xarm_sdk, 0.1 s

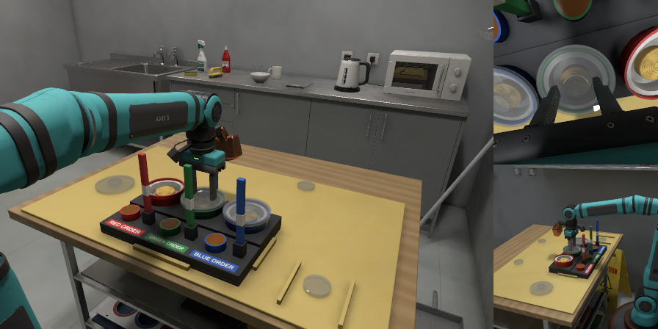R 535 -15 98, 0 0 -100, 11 99 0, 52. Camera -148 -383 527, 86 31 -41, 35 -94 2
arm.set_servo_cartesian([534.7, -15.4, 98.1, -179.9, 0.0, 173.4])
arm.set_gripper_position(400)

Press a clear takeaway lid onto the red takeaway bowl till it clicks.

arm.set_servo_cartesian([534.8, -15.4, 98.0, -180.0, 0.1, 173.5])
